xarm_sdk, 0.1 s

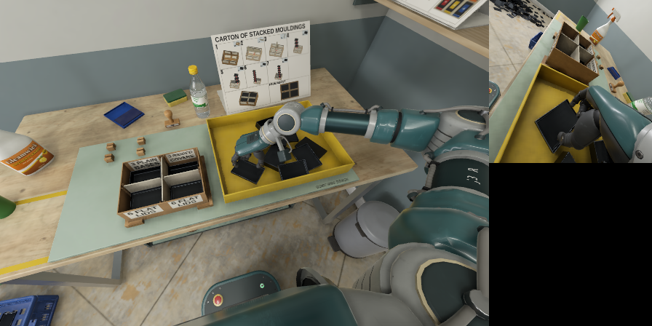R 459 -123 53, 0 1 -100, 29 96 1, 38, tips 15 10 124, 15 83 125, 6 44 74, -10 40 66, -21 39 60. Base. Camera 122 -23 578, 55 -15 -83, -26 -97 0
arm.set_servo_cartesian([459.5, -123.0, 52.6, 179.6, -0.3, 163.4])
arm.set_gripper_position(338)
arm.move_thumb(14.9, 10.3, 124.2)
arm.move_index(15.3, 83.1, 125.0)
arm.move_middle(6.3, 43.7, 74.4)
arm.move_ring(-10.1, 40.0, 66.1)
arm.move_little(-21.4, 39.1, 59.8)
base.move(0.0, 0.0, 0.0)

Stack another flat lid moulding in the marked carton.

arm.set_servo_cartesian([459.6, -123.0, 35.9, 180.5, 0.6, 163.9])
arm.set_gripper_position(341)
arm.move_thumb(14.6, 9.9, 124.2)
arm.move_index(15.0, 83.1, 124.9)
arm.move_middle(6.3, 43.7, 73.7)
arm.move_little(-21.1, 39.2, 59.9)
